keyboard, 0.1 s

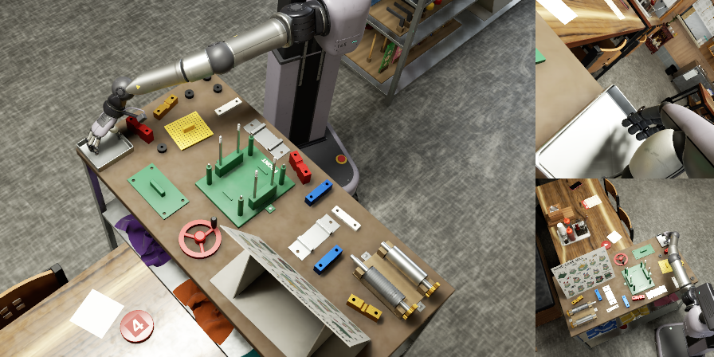R -394 1620 1158, 0 100 0, -75 0 -66, 72, tips 12 -3 105, 18 81 105, 3 82 105, -10 82 102. Base. Camera 1646, 5 84 54, 100 -6 0

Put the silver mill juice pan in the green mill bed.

-
